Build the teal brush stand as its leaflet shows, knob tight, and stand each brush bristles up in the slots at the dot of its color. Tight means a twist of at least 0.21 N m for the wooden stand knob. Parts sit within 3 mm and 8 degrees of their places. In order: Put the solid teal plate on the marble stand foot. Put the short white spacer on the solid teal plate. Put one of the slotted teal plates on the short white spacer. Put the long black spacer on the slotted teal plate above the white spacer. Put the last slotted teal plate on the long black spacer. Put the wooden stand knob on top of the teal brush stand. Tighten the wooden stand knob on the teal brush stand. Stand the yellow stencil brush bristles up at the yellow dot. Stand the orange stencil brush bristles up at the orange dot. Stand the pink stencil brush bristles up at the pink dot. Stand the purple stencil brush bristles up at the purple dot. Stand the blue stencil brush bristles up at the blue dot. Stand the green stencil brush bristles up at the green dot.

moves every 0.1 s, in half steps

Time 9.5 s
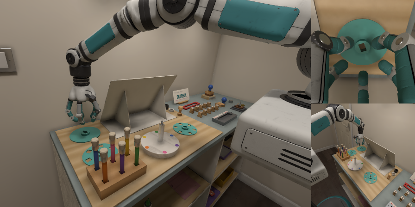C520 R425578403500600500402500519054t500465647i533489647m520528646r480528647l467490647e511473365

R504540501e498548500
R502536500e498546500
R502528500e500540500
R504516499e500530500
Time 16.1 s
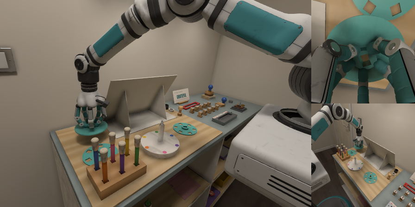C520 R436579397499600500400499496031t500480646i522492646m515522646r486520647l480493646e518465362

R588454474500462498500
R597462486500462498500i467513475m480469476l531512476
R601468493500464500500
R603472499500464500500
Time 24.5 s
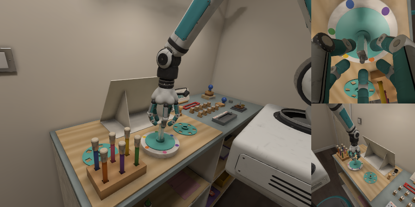C520 R509567394500600500447500415045t500469646i529490647m518525646r482525646l471491646e558427355

R514436521498504500500
R525464543500504500500
R539490566500506500500
R549506580499508502500
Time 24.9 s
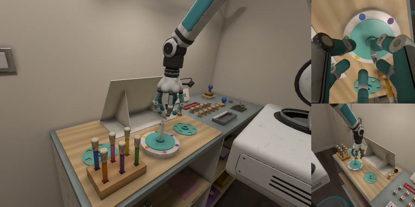C520 R515562406499600499443499418045t500469646i529491647m518525646r482525646l471491646e565425355

R553510588499508502500
R555510589498508500500
R554510592500510500500
R554512592500510502500
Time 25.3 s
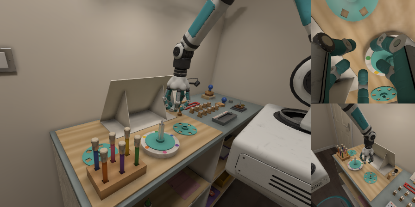C520 R527564426498600498437497422045t500469646i529491647m518525646r482525646l471491646e566428365

R555512589500508502500
R555510589500508502500
R553510590500510500500
R553510588500510500500
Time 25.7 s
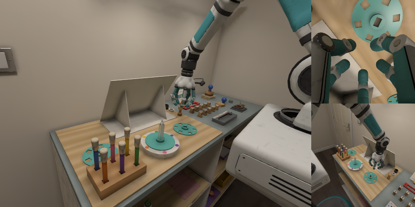C520 R538567446496600497432495427045t500469646i529491647m518525646r482525646l471491646e569434377

R553510588500508502500
R553510590500508502500
R552512590500508500500
R544512592500510500500
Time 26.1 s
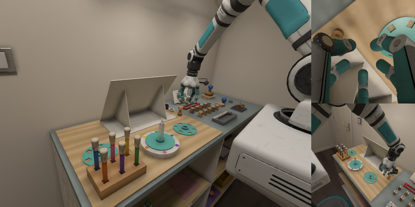C520 R550570467495600496428493431045t500469646i529491647m518525646r482525646l471491646e573443390

R534514595500510502500
R522514596500508502500
R505516596500508500500
R486518590500508500500
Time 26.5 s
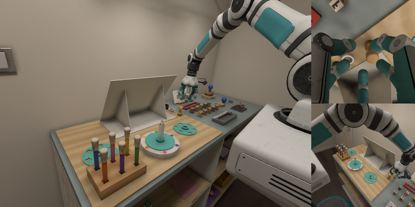C520 R553574489494600495423492436045t500469646i529491647m518525646r482525646l471491646e574458403

R465518581500508502500
R452520570500508502500
R445528553500508502500
R447540528500508502500
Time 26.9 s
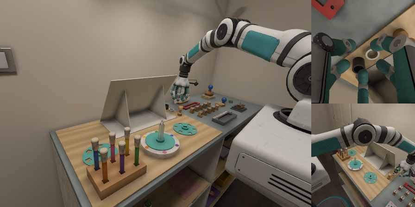C520 R542580503492600494420491441045t500469646i529491647m518525646r482525646l471490646e570480413

R459548494502508501500
R474548471502506501500
R485536467500504502500
R496522474
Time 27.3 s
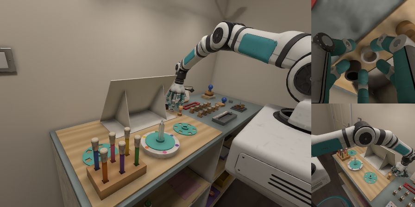C520 R537590498491599495417490445045t500469646i529491647m518525646r482525646l471490646e567483413

R501508487
hold
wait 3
R499498496
hold
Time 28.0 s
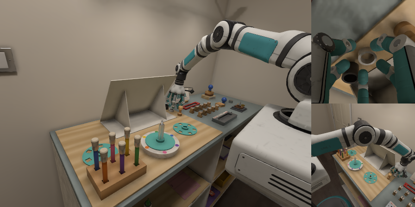C520 R537591497491599495417490444045t500469646i529491647m518525646r482525646l471490646e567482412

R499498496
hold
hold
R490506494
R483514492
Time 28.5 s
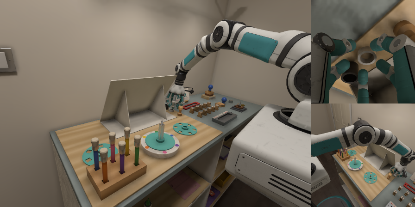C520 R536591497491599495417490445045t500469646i529491647m518525646r482525646l471490646e566482412

R485518491
R490516492
R494514493
R497510495
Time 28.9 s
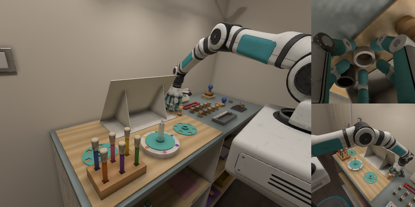C520 R533595495491599495417490444045t500469646i529491647m518525646r482525646l471490646e565484413

R499504496
R501500498
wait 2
Rt500501500i498501500m499499500r501499500l501500500
Rt500504500i495502500m498496500r503497500l504501500
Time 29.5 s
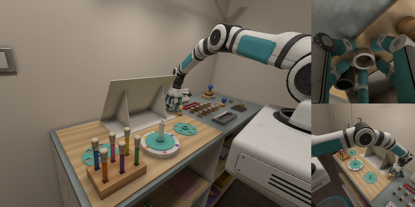C520 R533596495491599495417490444045t500469646i529491647m518525646r482525646l471490646e564485413

hold
R500498498t500499500i495501500m497496500r503496500l504502500
Ri495501500m497497500r502496500l504502500
Rt500498500i495501500m497497500r502496500l504501500
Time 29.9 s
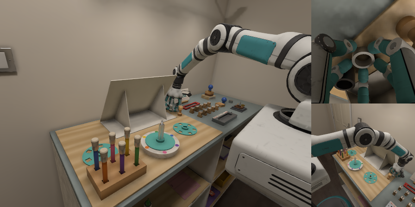C520 R533596495491599495417490444038t500470646i524492647m515520646r485521646l475492647e564485413

Ri494502499m497496500r503496500l505501500
Ri499500499m497496500r500501500l500499500
Rt500502499i495502497m498498498r502497498l503501498
Rt500507497i489504494m495493495r506492495l510504495
Rt500512495i482506491m491487491r510486491l518506491
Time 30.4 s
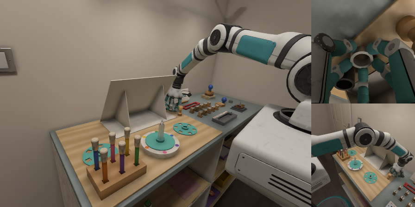C520 R533596495491599495417490444033t500472645i521492646m513518646r486519646l476492647e564485413

Rt500513494i478508488m489484489r513483489l522508488
Rt500511495
Rm489485490r511484490
hold
hold
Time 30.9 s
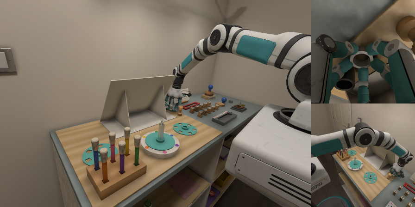C520 R533596495491599495417490444029t500475645i521493646m512516645r487518645l477492646e564485413

R507482502
R516464506
R528444514
R539432515
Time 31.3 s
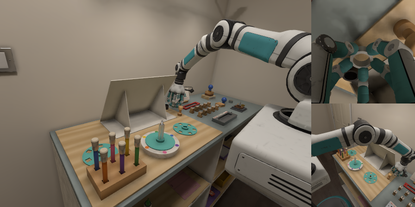C520 R537587498491599495417490444029t500475645i521493646m512516645r487518645l477492646e566482412

R554440511
R564456500500500498500
R559468479
R544476454
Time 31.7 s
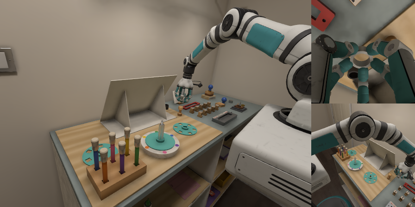C520 R550579496492600495417490444029t500475645i521493646m512516645r487518645l477492646e573472410

R519478427
R494476409501500498500
R473476402
R463478400i478507487m489486490l521509488
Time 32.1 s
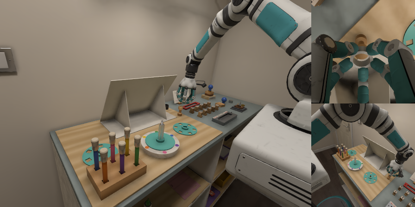C520 R547574476493600496417492444029t500475645i521493646m512516645r487518645l477492646e573454400

R457480402
R455480404
R456480406
R455482404500500498500
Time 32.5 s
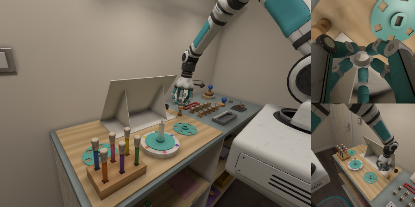C520 R538570455493600496417492444029t500475645i521493646m512516645r487518645l477492646e569442387

R455482404
R456482406
R458480405
R457480404500500500500
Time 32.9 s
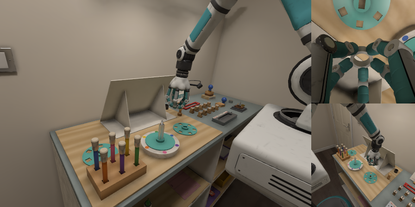C520 R527566434494600497417493444029t500475645i521493646m512516645r487518645l477492646e566433374

R456482406
R456482406
R456482406
R458482405500500498500
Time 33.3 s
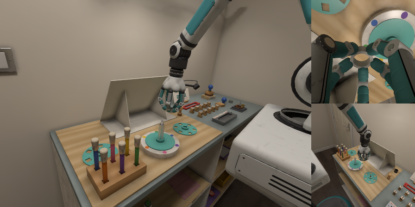C520 R517563413495600497417494444029t500475645i521493646m512516645r487518645l477492646e565427361

R460482407
R462484413
R468494432
R478506454
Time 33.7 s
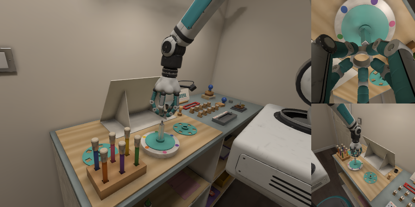C520 R509561395496600498417495444029t500475645i521493646m512516645r487518645l477492646e565424352

R490518478
R500522492
R504514499m489486491l521510488
hold
